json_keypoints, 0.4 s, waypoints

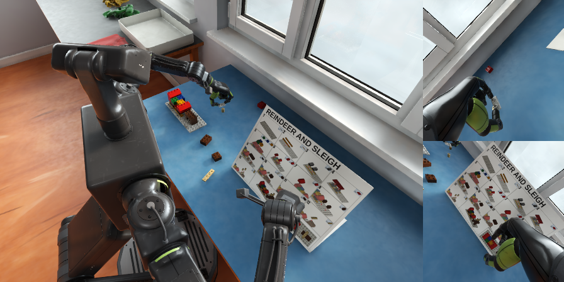R 380 -242 146, 1 -1 -100, 82 57 0, 22, tips 15 21 124, 15 72 125, 6 43 74, -10 40 66, -21 39 60. L 444 348 87, 1 0 -100, -100 3 -1, 16, tips 17 -25 107, 17 -67 109, 7 -45 65, -10 -43 58, -22 -41 52. Base. Camera 86 -490 875, 22 62 -75, 93 -36 -2
{"right": {"points": [379.7, -240.9, 265.9, 363.1, -253.8, 145.9, 397.7, -230.1, 145.9], "thumb": [15.2, 20.9, 124.4], "index": [15.0, 72.5, 125.3], "middle": [6.5, 43.1, 74.2], "ring": [-9.8, 40.2, 65.9], "little": [-21.5, 39.3, 59.7]}, "left": {"points": [443.5, 348.0, 207.3, 426.5, 348.8, 87.1, 462.4, 347.7, 87.4], "thumb": [17.1, -24.9, 107.2], "index": [17.1, -66.7, 108.5], "middle": [6.6, -44.9, 64.8], "ring": [-10.0, -42.7, 57.7], "little": [-22.0, -41.3, 52.2]}, "base": [0.0, 0.0, 0.000]}

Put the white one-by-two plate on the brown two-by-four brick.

{"right": {"points": [378.7, -241.5, 266.1, 361.7, -254.4, 146.1, 396.4, -230.7, 146.0], "thumb": [15.3, 21.6, 124.4], "index": [14.9, 71.8, 125.3], "middle": [6.7, 43.5, 73.3], "ring": [-9.9, 40.2, 65.7], "little": [-21.5, 39.5, 58.0]}, "left": {"points": [443.0, 347.1, 208.1, 433.1, 348.0, 88.1, 453.8, 347.1, 88.2], "thumb": [16.8, -28.3, 105.0], "index": [17.8, -60.9, 106.0], "middle": [6.6, -44.8, 64.9], "ring": [-10.1, -42.8, 57.3], "little": [-21.7, -41.7, 51.0]}, "base": [-44.9, -20.8, 0.186]}
